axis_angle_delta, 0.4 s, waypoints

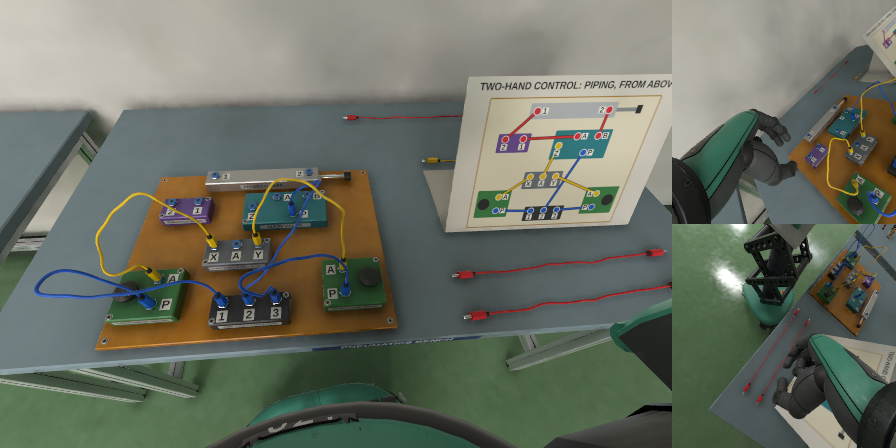R 212 -617 1131, -11 -42 -90, -2 91 -42, 6, tips 17 32 106, 18 62 107, 6 43 74, -10 40 66, -22 39 60. L 429 318 1134, 12 -29 -95, -82 51 -26, 31, tips 15 -24 124, 23 -70 125, 6 -70 125, -10 -40 66, -21 -39 60. Base. Head -11 49. Camera 117 -13 1316, 57 -13 -81, -20 -98 2

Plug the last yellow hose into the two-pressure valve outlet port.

right position: 0.0 -0.2 -0.1; rotation: 0.99 -0.14 0.03 0.1; thumb: 0.0 0.0 0.0; index: 0.0 0.0 0.0; middle: 0.0 0.0 0.0; ring: 0.0 0.0 0.0; little: 0.0 0.0 0.0
left position: 0.0 -0.2 0.1; rotation: 0.21 0.31 0.93 0.1; gripper: 3.2; thumb: 0.0 0.1 0.0; index: 0.0 0.0 0.0; middle: 0.0 0.0 0.0; ring: 0.0 0.0 0.0; little: 0.0 0.0 0.0
base: -3.2 -5.6 8.6
